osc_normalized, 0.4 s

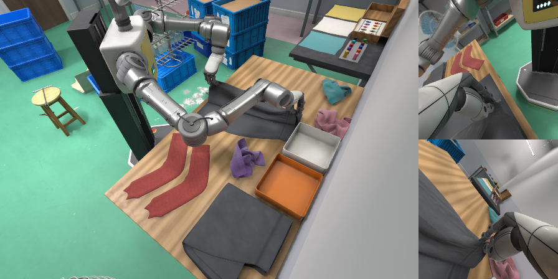R 790 -367 885, 35 -7 -93, 66 72 20, 0, tips 19 50 132, 32 59 136, 6 61 137, -11 52 131. L 437 -131 931, 13 16 -98, 61 77 21, 0, tips 19 -51 132, 27 -62 137, 7 -60 136, -11 -53 132. Base. Camera 381 -1057 1601, 0 63 -78, 99 -9 -7

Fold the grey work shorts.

[-0.084, -0.106, -0.111, 0.065, -0.097, 0.020, 1.00, 0.000, 0.000, 0.000, 0.000, 0.000, 0.000, 0.000, 0.000, 0.000, 0.000, 0.000, 0.000, -0.145, -0.176, -0.216, 0.082, -0.074, -0.033, 1.00, 0.000, 0.000, 0.000, 0.000, 0.000, 0.000, 0.000, 0.000, 0.000, 0.000, 0.000, 0.000, 0.000, 0.000, 0.000]
